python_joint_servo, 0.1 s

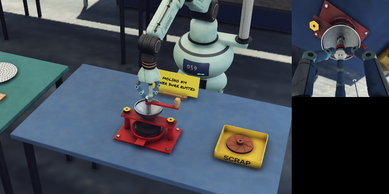R joints 6 44 67 0 62 -96, 624 -67 998, 2 0 -100, 0 100 0, 25, tips 0 -21 146, 18 10 146, -18 10 146. Torso joints 308. Base. Camera 2041 475 2047, -77 -30 -57, -36 93 0
arm.servo_j([0.105, 0.772, 1.170, 0.009, 1.086, -1.678])
arm.gripper.move(0.025)
arm.move_thumb(0.000, -0.021, 0.146)
arm.move_index(0.018, 0.010, 0.146)
arm.move_middle(-0.018, 0.010, 0.146)
torso.move(0.308)
base.move(0.000, 0.000, 0.000)

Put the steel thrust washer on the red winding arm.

arm.servo_j([0.105, 0.778, 1.176, 0.009, 1.073, -1.678])
arm.gripper.move(0.010)
arm.move_thumb(0.000, -0.017, 0.144)
arm.move_index(0.014, 0.008, 0.145)
arm.move_middle(-0.013, 0.008, 0.145)
